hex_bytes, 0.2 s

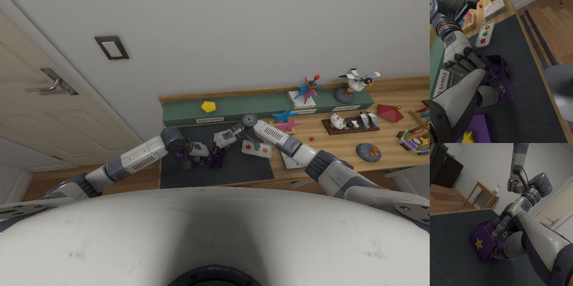R -4 636 272, -46 85 -25, -76 -53 -39, 4, tips 15 22 124, 20 42 64, 5 40 64, -10 37 59, -21 38 54. L -73 648 229, -13 97 -20, -91 -20 -37, 0, tips 26 -73 104, 16 -107 123, 5 -40 64, -10 -38 59, -21 -38 54. Base. Head 0 62. Camera 671, 0 89 46, 100 0 0

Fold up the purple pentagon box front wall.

7FA7E7826800800800F42800800800800800800800800800800800800800800800800800800800800800FFF800800800800800800800800800800800800800800800800800800800800
